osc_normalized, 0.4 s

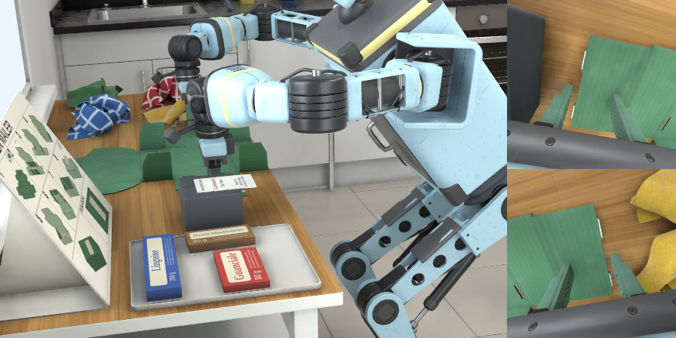R 514 -352 24, 0 9 -100, -1 -100 -9, 50. L 516 163 23, 0 -9 -100, 0 -100 9, 50. Base. Camera 668 1635 570, -15 -93 -33, -98 18 -5

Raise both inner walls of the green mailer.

[0.002, 0.073, -0.068, 0.000, 0.000, 0.000, 0.08, 0.000, -0.079, -0.068, 0.000, 0.000, 0.000, 0.07, 0.000, 0.000, 0.000]
